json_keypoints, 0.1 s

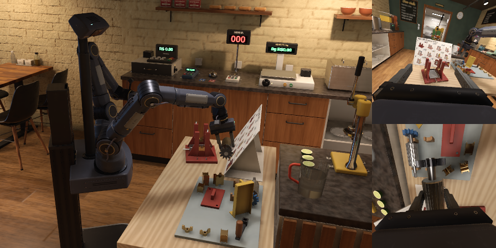R 580 -340 201, 24 -11 -96, -88 39 -27, 49. L 327 202 266, 82 -57 -7, -56 -82 11, 110. Base. Camera -22 -1740 886, 26 90 -36, 96 -27 3
{"right": {"points": [550.8, -327.0, 316.6, 610.4, -353.8, 210.2, 549.7, -326.8, 191.8]}, "left": {"points": [229.0, 271.0, 274.7, 290.3, 149.0, 273.5, 363.6, 255.3, 258.8]}, "base": [0.0, 0.0, 0.000]}

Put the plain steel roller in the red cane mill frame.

{"right": {"points": [549.6, -277.3, 338.1, 604.5, -300.0, 229.7, 552.0, -278.1, 214.5]}, "left": {"points": [228.6, 271.3, 274.4, 289.9, 149.4, 273.3, 363.3, 255.7, 258.6]}, "base": [0.1, -0.1, 0.001]}
